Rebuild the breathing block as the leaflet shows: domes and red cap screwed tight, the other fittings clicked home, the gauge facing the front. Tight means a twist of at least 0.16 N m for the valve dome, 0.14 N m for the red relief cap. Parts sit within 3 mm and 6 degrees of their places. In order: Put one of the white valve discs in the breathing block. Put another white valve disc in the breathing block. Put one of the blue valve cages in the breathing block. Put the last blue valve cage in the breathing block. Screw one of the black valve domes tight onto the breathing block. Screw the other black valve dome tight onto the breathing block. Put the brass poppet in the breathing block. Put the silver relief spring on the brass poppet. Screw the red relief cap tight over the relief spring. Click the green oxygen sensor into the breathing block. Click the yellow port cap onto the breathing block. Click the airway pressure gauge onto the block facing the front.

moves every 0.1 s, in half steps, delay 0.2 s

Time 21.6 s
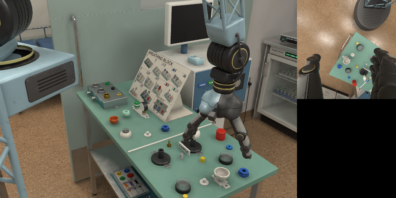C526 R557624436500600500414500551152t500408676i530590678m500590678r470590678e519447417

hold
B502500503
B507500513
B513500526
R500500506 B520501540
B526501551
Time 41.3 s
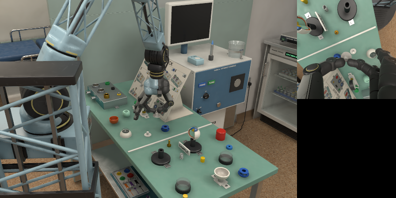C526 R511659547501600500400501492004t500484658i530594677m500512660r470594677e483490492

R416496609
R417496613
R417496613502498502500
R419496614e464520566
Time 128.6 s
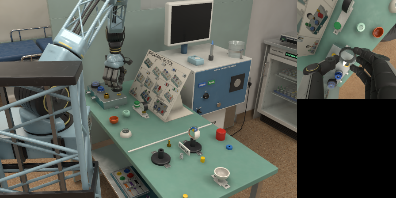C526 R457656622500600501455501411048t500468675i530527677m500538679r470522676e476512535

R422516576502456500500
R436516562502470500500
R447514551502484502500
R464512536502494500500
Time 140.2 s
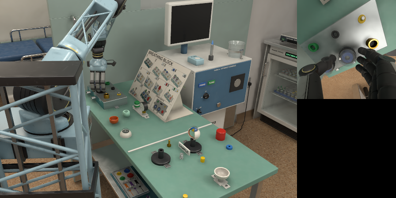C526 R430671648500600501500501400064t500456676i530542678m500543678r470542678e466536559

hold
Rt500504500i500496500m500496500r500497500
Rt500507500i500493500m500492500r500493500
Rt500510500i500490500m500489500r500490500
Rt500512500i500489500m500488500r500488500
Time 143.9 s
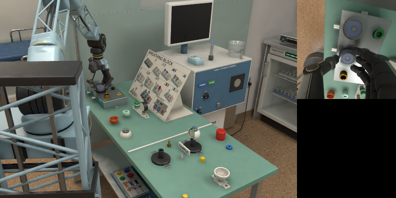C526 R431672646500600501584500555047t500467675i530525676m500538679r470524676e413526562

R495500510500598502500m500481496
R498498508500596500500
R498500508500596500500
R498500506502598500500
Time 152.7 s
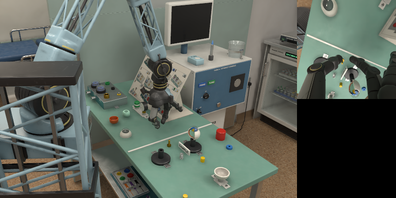C526 R519669537503600505557494582020t500476676i530624657m500519678r470625657e474494511

R526520467
R517514477
R509508488
hold
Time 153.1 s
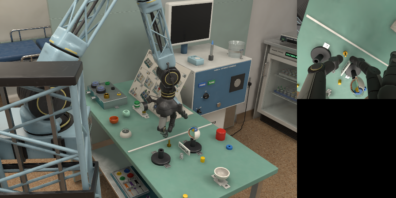C526 R526674528503600506550494586019t500478676i530624657m500520678r470625657e485497504

hold
R500500500
hold
hold
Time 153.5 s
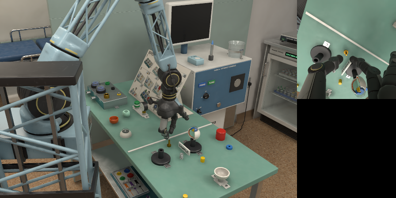C526 R527674527503600506551494586019t500478676i530624657m500520678r470625657e487498504

R502504498500498500500
R504512498
R506520496500498498500
R506524496
R504526498
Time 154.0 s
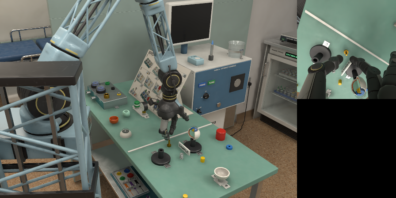C526 R527676527503600506550494586019t500478676i530624657m500520678r470625657e488498504

R502526500
R500524500
R500518500
R500510500
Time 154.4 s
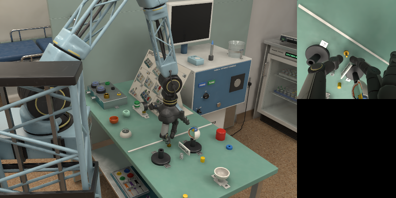C526 R528681526504600505549493587019t500478676i530624657m500520678r470625657e492502505

R500506500
R500504500
hold
hold
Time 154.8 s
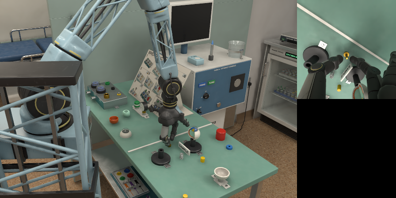C526 R528683526504600506549493587019t500478676i530624657m500520678r470625657e494504505

hold
Rt500504500m500497500
Rt500505500m500496500
Rt500505500m500496500
Rt500505500m500495500
Rt500505500m500496500
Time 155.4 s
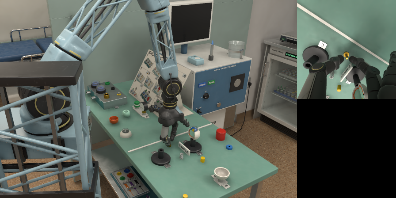C526 R528683526504600506549493587013t500481676i530624657m500517678r470625657e495504505

Rt500505500m500495500
Rt500505500m500495500
Rt500501500m500499500
Rt500504498i500498502m500494497r500497502
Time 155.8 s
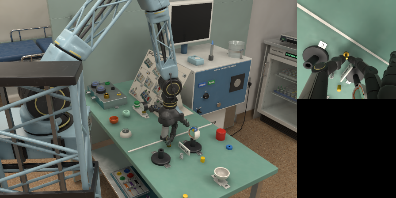C526 R528683526504600506549493587005t500485676i530624657m500513678r470625657e495504505

Rt500507496i500493506m500488494r500493506
Rt500510495m500484492r500493506
Ri500492506r500492506
Rt500508497i500492506m500488495r500492506
Rt500508497i500492506m500488495r500492506
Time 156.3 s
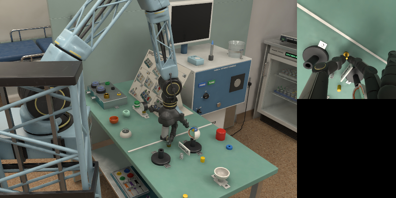C526 R528683526504600506549493587000t500488675i530619662m500509676r470620661e495504505

Rt500497502i500509492m500505503r500510492
Rt500501502m500501503
Rt500502501m500499502r500511491
Rt500501500i500505496m500499500
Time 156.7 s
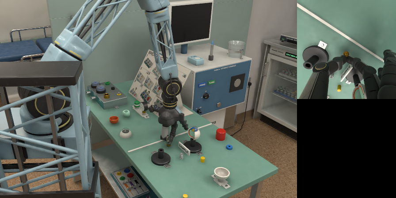C526 R528683526504600506549493587000t500489675i530613666m500508676r470614666e495504505

Rt500507497i500498502m500490496r500497502
Rt500511495i500495505m500484492r500493506
Rt500512495i500493506m500483492r500493506
Ri500492506r500492506
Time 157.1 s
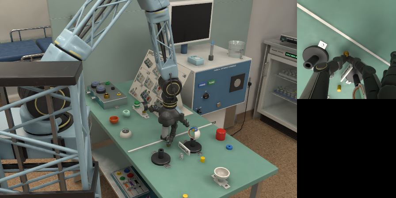C526 R528683526504600506549493587000t500489676i530624657m500508678r470624658e495504505

Ri500492506r500492506
Ri500492506r500492506
Ri500492505r500492505
Ri500492505r500492505
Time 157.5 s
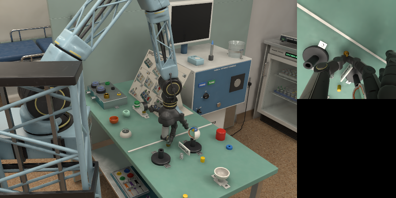C526 R528683526504600506549493587000t500490676i530615665m500508678r470614665e495504505

Ri500492505r500492505
Ri500492505r500492505
Ri500492505r500493504
Ri500494503r500496502
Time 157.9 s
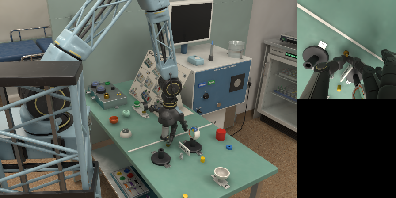C526 R528683526504600506549493587000t500490676i530606671m500508678r470605671e495504505

hold
Ri500499500m500483492r500499500
Rt500508496i500504498m500487494r500503498
Rt500499498i500516491m500499497r500515491
Rt500490500i500523485m500510500r500519488
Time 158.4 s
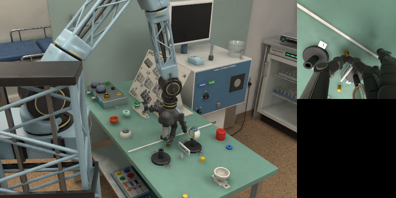C526 R528683526504600506549493587000t500490676i530598675m500508678r470599675e495504505

Rt500488501i500520486m500513501r500518488
Rt500489501i500514489r500514489
Rr500509492
Rr500506495
